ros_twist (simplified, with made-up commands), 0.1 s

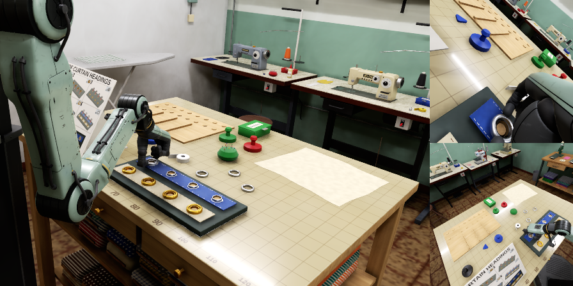R 116 492 29, 0 0 -100, 24 97 0, 22, tips 23 28 129, 23 84 130, 8 52 84, -14 49 74. Base. Camera 540 -622 595, -18 91 -37, 97 22 7

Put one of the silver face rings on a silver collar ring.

twist: {linear: {x: 0.000, y: 0.002, z: -0.030}, angular: {x: 0.00, y: 0.00, z: 0.00}}
gripper: {position: 0.007}
thumb: {thumb_x: 0.000, thumb_y: 0.000, thumb_z: 0.000}
index: {index_x: 0.000, index_y: 0.000, index_z: 0.000}
middle: {middle_x: 0.000, middle_y: 0.000, middle_z: 0.000}
ring: {ring_x: 0.000, ring_y: 0.000, ring_z: 0.000}
cmd_vel: {linear: {x: 0.000, y: 0.000}, angular: {z: 0.00}}
